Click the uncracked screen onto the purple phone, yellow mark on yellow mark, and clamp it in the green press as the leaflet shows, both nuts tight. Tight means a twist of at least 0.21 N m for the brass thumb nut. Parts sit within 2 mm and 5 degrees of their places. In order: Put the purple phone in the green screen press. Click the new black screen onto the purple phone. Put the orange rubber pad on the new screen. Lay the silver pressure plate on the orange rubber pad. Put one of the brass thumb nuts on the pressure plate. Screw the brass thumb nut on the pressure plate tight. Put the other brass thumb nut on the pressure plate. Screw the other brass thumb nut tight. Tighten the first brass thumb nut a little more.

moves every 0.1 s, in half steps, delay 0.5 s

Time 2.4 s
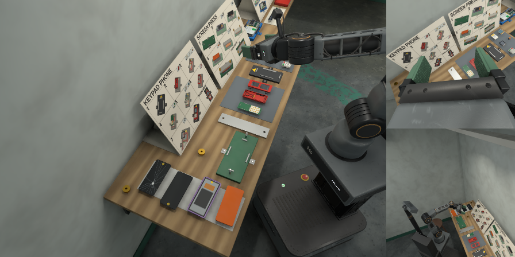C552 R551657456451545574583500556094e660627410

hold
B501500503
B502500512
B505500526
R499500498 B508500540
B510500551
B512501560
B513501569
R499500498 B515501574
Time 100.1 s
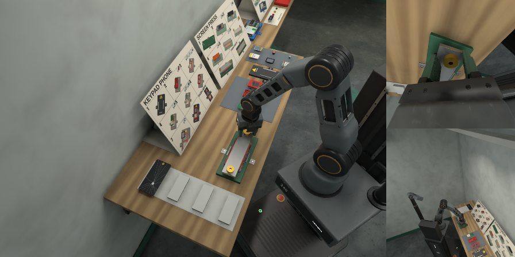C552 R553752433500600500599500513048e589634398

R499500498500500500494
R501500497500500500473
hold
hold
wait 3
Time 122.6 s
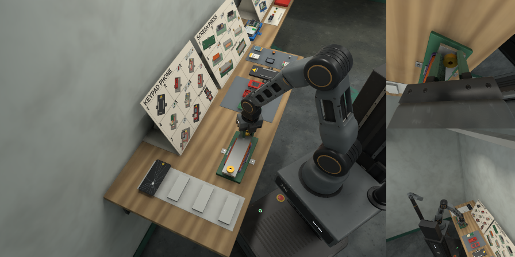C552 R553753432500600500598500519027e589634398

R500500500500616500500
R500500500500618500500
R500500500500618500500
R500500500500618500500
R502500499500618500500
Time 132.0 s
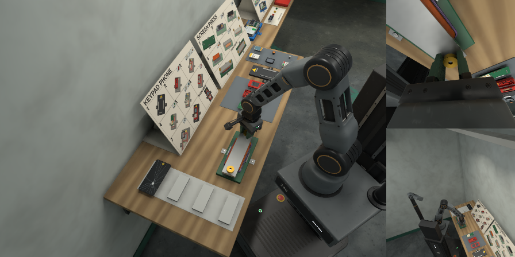C552 R553753433500600500445500583027e589634399

R498500496500510500500
R498500496500510500500
R498500496500510500500
R498500496500508500500
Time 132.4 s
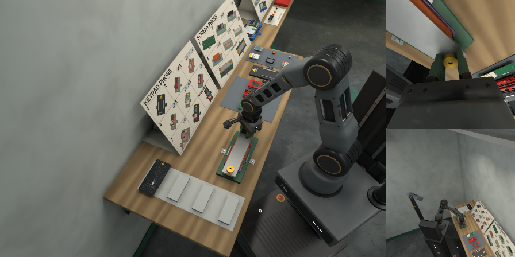C552 R553753433500600500453500588027e589634399

R498500496500506500500
hold
hold
R498500496500510500500
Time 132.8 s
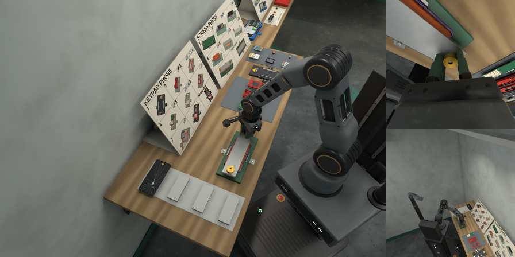C552 R553753433500600500460500591027e589634399

R498500496500520500500
R498500496500524500500
R498500496500524500500
R498500496500516500500
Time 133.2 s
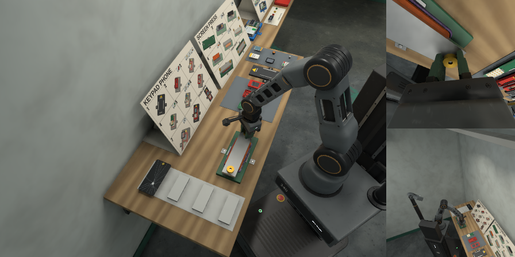C552 R553753433500600500462500593027e589634399

hold
hold
R500500500500500500500
hold
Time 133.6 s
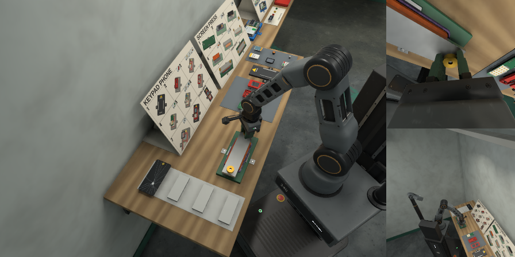C552 R553753433500600500474500597027e589634399

hold
hold
R499500498500500500515
hold
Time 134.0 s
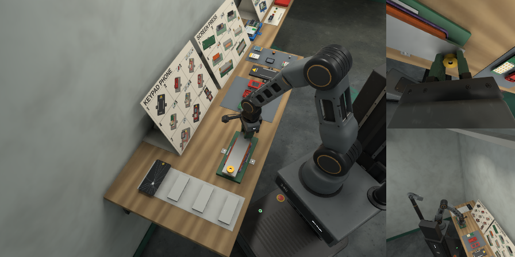C552 R553753433500600500479500598027e589634399

hold
hold
hold
hold
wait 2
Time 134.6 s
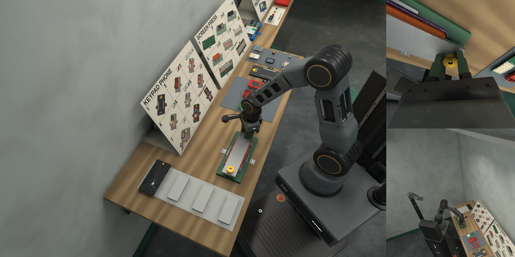C552 R553753432500600500479500598035e589634399

R499484498500498500504
R496468493500492500500
R483464464500462500500
R467470434500430500500
R458480416500408500500
R458488412500402500500
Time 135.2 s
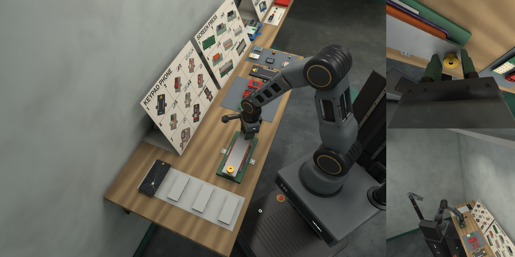C552 R553753432500600500479500598042e589634398

R457496410499400498500
R456500408499400498500
R456504408498400501500
R457510410498402501500
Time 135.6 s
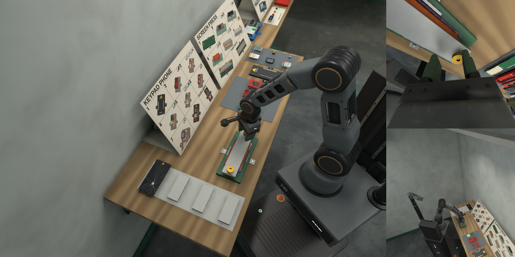C552 R549746423500600501447499585046e592631390

R460520420498412501500
R467528434497428499500
R479532461497456499500
R492530484498484501475
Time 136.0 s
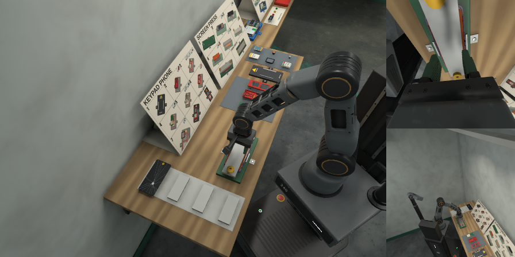C552 R540745404500600501404500529046e590630384

R499520498
hold
R500500500500500500500
R500500500
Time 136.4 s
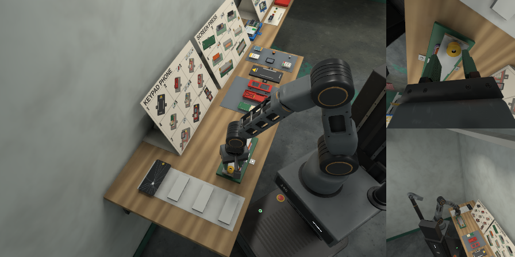C552 R532750389500600500404501472046e582633380

hold
hold
hold
hold
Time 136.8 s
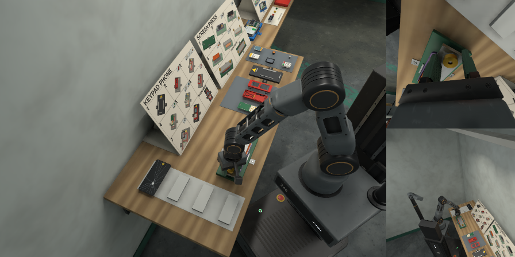C552 R532753388500600500405500470036e580634380

R500500500500500500490
hold
hold
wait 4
R500500500500516500500
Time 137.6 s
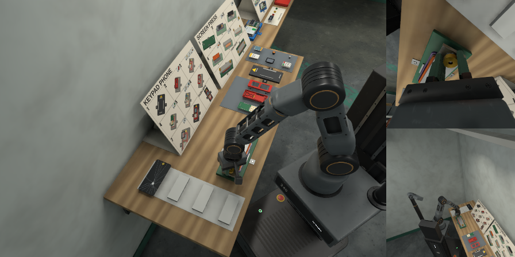C552 R532753388500600500405500470027e580634380

R500500500500534500500
R500500500500542500500
R500500500500544500500
R500500500500542500500
R500500500500540500500
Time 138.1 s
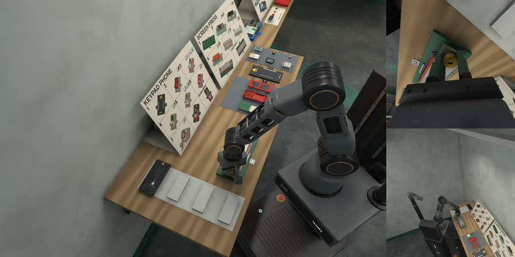C552 R532753388500600500405500470027e580634380

R500500500500532500500
R500500500500522500500
R500500500500516500500
R500500500500514500500
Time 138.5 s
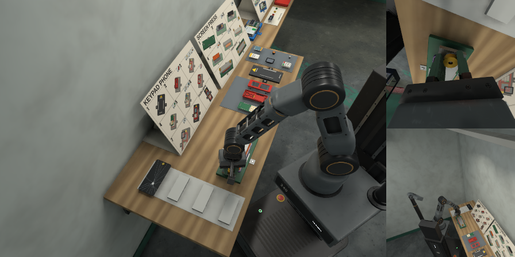C552 R532753388500600500400500502027e580634380

R500500500500516500500
R500500500500516500500
R500500500500516500500
R500500500500514500500
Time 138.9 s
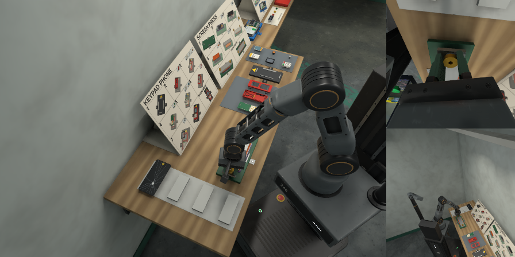C552 R532753388500600500402500519027e580634380

R500500500500514500500
R500500500500516500500
R500500500500516500500
R500500500500514500500
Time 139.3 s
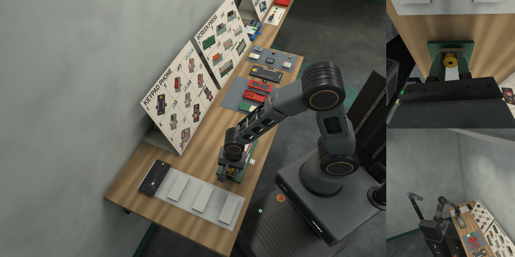C552 R532753388500600500404500528027e580634380

R500500500500510500500
hold
hold
R500500500500512500500
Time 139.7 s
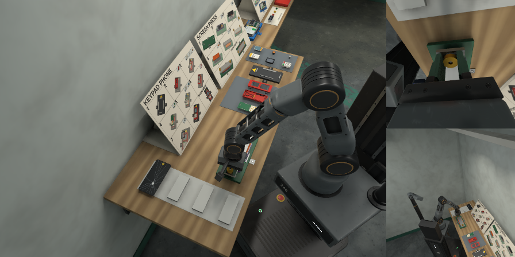C552 R532753388500600500408500538027e580634380

R500500500500520500500
R500500500500524500500
R500500500500522500500
R500500500500516500500
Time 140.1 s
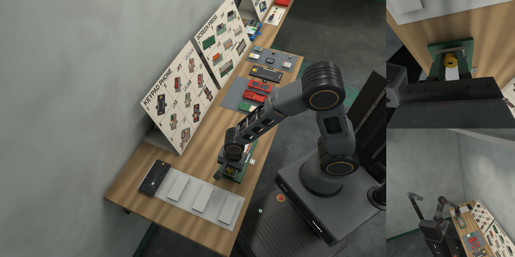C552 R532753388500600500409500542027e580634380

hold
hold
R500500500500502500515
hold
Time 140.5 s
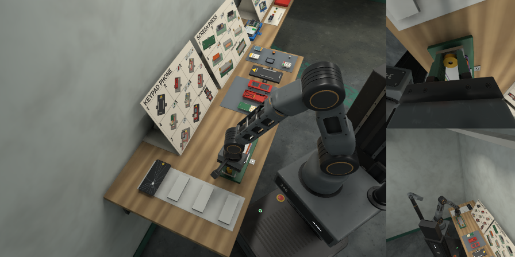C552 R532753388500600500416500554027e580634380

hold
hold
hold
hold
hold
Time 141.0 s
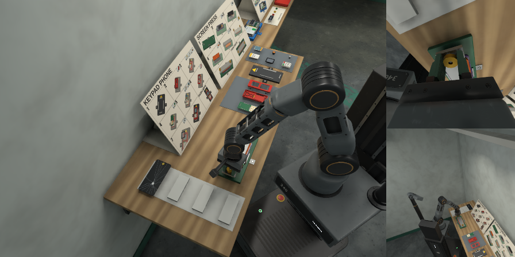C552 R532753388500600500417500556027e580634380

hold
R500486500
R498470501501500502500
R488446502501500511500
R475428504504500520500
R464418505504500529500
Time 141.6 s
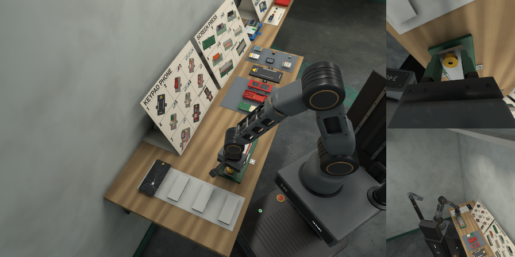C552 R532753388500600500418500557042e580634380

R458418506506500533500
R456424507504500529500
R460434505505500522500
R471452504503500514500
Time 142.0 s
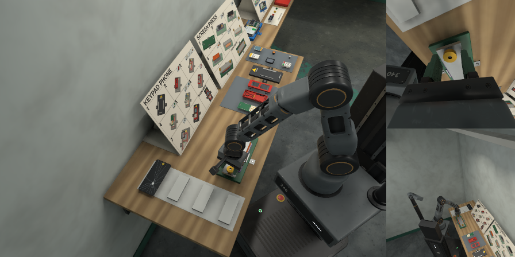C552 R530745388495600500418496557042e589630379

R481470503502500508500
R490486503500500504500
hold
hold
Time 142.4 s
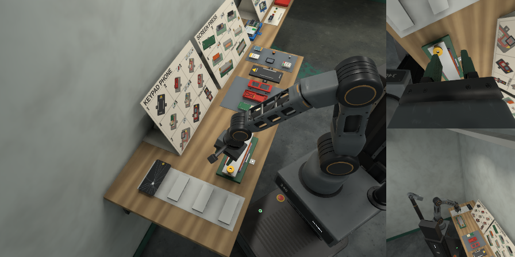C552 R523730390476597504420478556042e599628377

hold
hold
hold
hold
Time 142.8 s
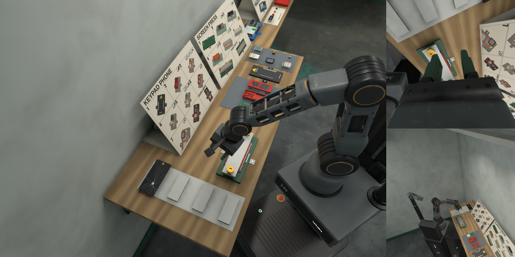C552 R518723390469595505422471556042e603627377

hold
hold
hold
hold
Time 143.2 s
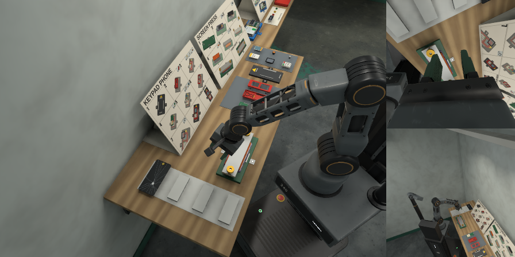C552 R518723390468595505422471556042e603627377

hold
hold
hold
hold
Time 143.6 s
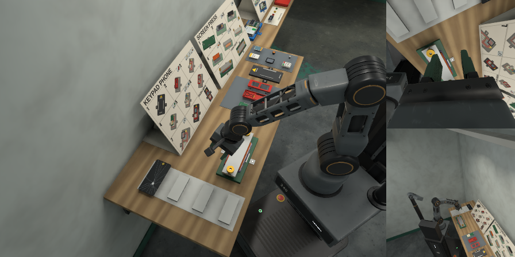C552 R518723390468595505422471556042e603627377

done
